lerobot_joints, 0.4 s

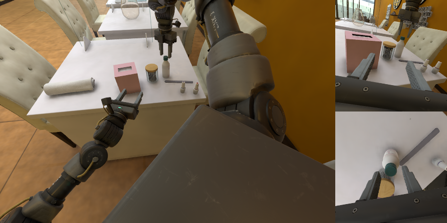R joints -51 139 10 62 -54 48 15, 545 -625 151, 0 0 -100, -100 -3 0, 46. L joints 51 -6 -84 89 10 -23 -133, 481 -306 123, 40 -91 0, -91 -40 0, 68. Torso joints 596. Camera 97 -61 526, 38 -50 -78, -79 -61 0
{"right_j1.pos": -50.8, "right_j2.pos": 138.9, "right_j3.pos": 9.9, "right_j4.pos": 62.3, "right_j5.pos": -54.1, "right_j6.pos": 47.9, "right_j7.pos": 14.8, "right_grip.pos": 42, "left_j1.pos": 51.2, "left_j2.pos": -5.8, "left_j3.pos": -83.7, "left_j4.pos": 89.2, "left_j5.pos": 9.9, "left_j6.pos": -23.0, "left_j7.pos": -132.9, "left_grip.pos": 62, "t1.pos": 595.6}

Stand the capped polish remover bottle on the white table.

{"right_j1.pos": -47.0, "right_j2.pos": 143.5, "right_j3.pos": 4.4, "right_j4.pos": 57.8, "right_j5.pos": -57.0, "right_j6.pos": 56.6, "right_j7.pos": 10.9, "right_grip.pos": 42, "left_j1.pos": 51.2, "left_j2.pos": -5.8, "left_j3.pos": -83.7, "left_j4.pos": 89.0, "left_j5.pos": 9.9, "left_j6.pos": -23.0, "left_j7.pos": -132.9, "left_grip.pos": 62, "t1.pos": 595.5}
